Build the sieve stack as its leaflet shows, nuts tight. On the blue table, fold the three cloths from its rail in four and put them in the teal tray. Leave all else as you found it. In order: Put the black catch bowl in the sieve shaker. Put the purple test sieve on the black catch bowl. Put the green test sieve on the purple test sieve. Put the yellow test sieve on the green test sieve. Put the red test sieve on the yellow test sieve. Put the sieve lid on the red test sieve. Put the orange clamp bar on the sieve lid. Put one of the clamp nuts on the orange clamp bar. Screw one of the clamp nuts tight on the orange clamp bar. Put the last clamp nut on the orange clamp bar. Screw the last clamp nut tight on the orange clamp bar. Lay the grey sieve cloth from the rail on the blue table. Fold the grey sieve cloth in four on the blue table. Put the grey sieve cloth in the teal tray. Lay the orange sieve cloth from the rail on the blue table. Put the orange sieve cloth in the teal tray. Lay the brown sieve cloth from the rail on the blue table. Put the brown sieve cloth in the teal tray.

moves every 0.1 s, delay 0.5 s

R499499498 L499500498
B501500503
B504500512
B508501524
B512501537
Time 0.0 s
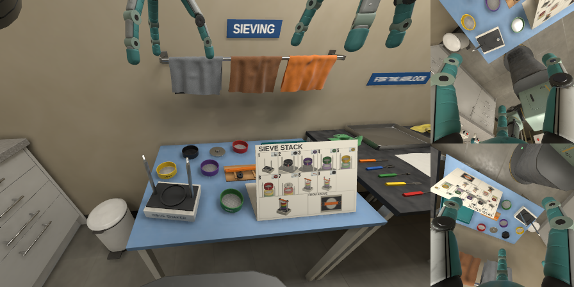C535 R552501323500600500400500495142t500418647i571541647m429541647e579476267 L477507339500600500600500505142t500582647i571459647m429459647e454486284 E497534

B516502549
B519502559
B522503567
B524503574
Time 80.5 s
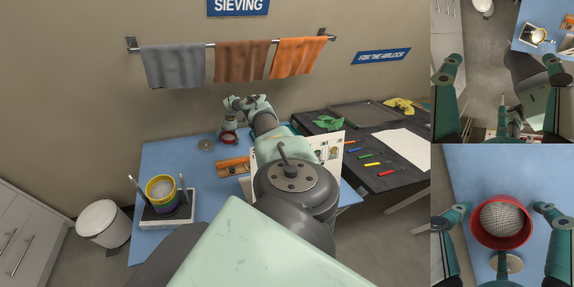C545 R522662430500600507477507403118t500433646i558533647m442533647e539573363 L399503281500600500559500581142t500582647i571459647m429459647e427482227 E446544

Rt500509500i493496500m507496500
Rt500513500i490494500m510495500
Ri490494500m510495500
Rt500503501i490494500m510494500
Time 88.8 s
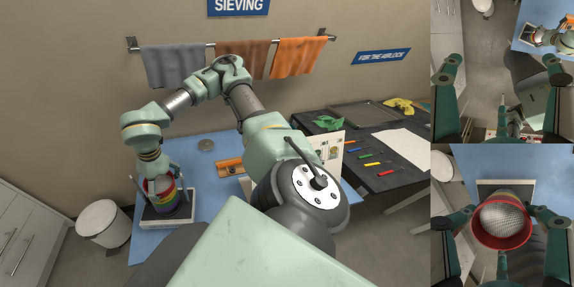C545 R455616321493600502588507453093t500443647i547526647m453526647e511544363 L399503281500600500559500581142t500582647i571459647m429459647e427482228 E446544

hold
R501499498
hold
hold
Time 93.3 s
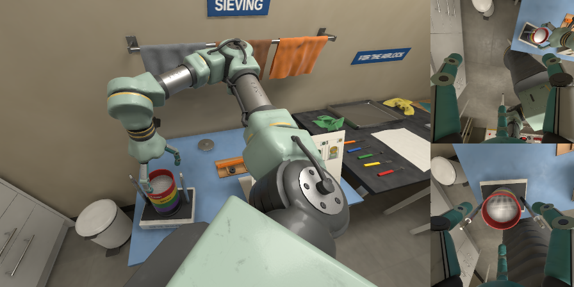C545 R456595324496600501585504447111t500437647i555532647m445532647e518532363 L399503281500600500559500581142t500582647i571459647m429459647e427482228 E446544

R511512551500507498500t500503500m504498500
R514519547501508499500t500506500i496498500m504498500
R517528543501510499500t500507500i496498500m504498500
R519533539501510500500t500509500i496498500m504498500e515517502
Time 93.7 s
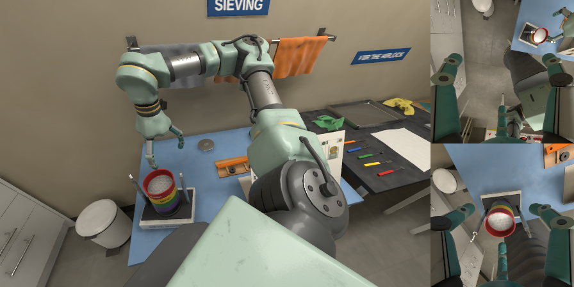C545 R458593341498600500581502442103t500440647i551529647m449529647e527532363 L399503281500600500559500581142t500582647i571459647m429459647e427482228 E446544

R519537538501510500500t500507500i496498500m504497500
R519537537501510500500i493496500m504497500
R519537537501510500500t500505500i496497500m504497500
R519537537500511500500t500505500i496497500m504498500
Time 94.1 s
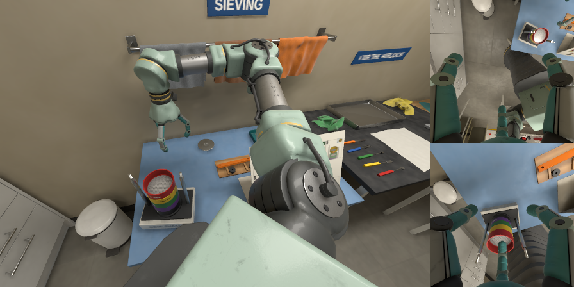C545 R462598359500600500576500435092t500446647i547527647m454527647e534537364 L399503281500600500559500581142t500582647i571459647m429459647e427482228 E446544

R519537537500511501500t500505500i496497500m504498500
R520537537501511501500t500505500i496498500m504498500
R520537537501510500500t500505500i495498500m505497500
R519537537501510500500t500505500i495497500m505497500
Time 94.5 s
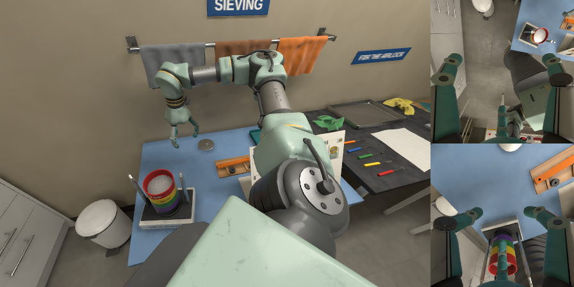C545 R469611373500600500568500427079t500454647i541524647m458524647e539543365 L399503281500600500559500581142t500582647i571459647m429459647e427482228 E446544

R517537538501510500500i495497500m505497500
R516537538501511500500t500503500i495497500m505497500
R515537539501510500500i498499499m502499499
R514536538501510500500t500506498i494497498m506497498
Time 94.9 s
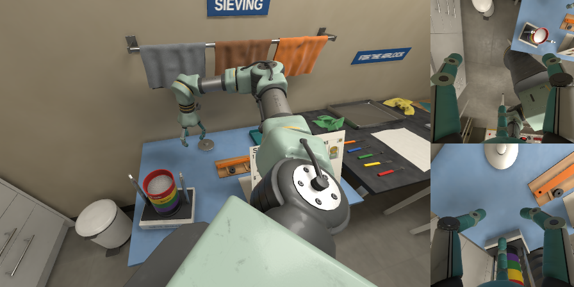C545 R475625387500600499558500418067t500461647i537521647m463522647e541550365 L399503281500600500559500581142t500582647i571459647m429459647e427482228 E446544

R513534536501508501500t500501500i498499500m503499500
R511530531501507501500t500505499i494496499m506496499
R508524523t500498501i500500501m500500501
R506517516
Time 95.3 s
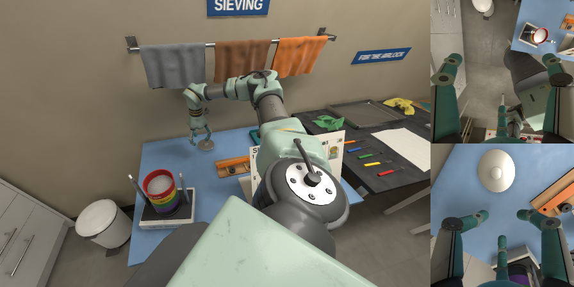C545 R481638400500600499547499412056t500465647i531518647m468518647e538557365 L399503281500600500559500581142t500582647i571459647m429459647e427482228 E446544

R503509508
Rt500499500
hold
hold
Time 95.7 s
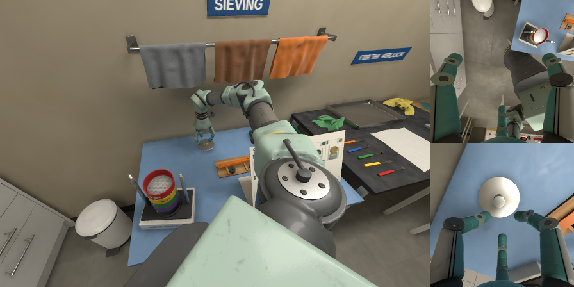C545 R486651413500600499538499407046t500469646i527515646m473515646e530565365 L399503281500600500559500581142t500582647i571459647m429459647e427482228 E446544

hold
R501498498
hold
R501498497
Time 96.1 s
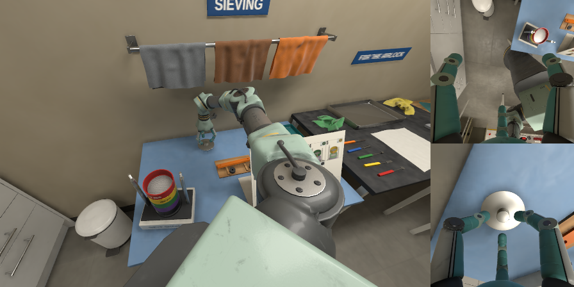C545 R487654416500600500537500407050t500467647i528516647m472516647e527567365 L399503281500600500559500581142t500582647i571459647m429459647e427482228 E446544

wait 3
R501500498t500501500i499499500m501499500
R501503498t500503500i498499500m502499500
R502507498t500504499i495497499m505497499
R502510498500500499500t500503500i497499500m503498500
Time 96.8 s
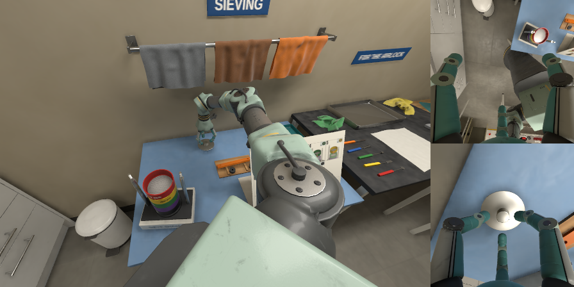C545 R487654416500600500537500407050t500467647i528516647m472516647e528567365 L399503281500600500559500581142t500582647i571459647m429459647e427482228 E446544

R502511498t500503499i496498499m504498499
R501510498t500507498i492495497m508495497
R501507498t500502499i498498499m502499499
R502505497t500505499i493496498m507496498
Rt500497502i504503502m496503502
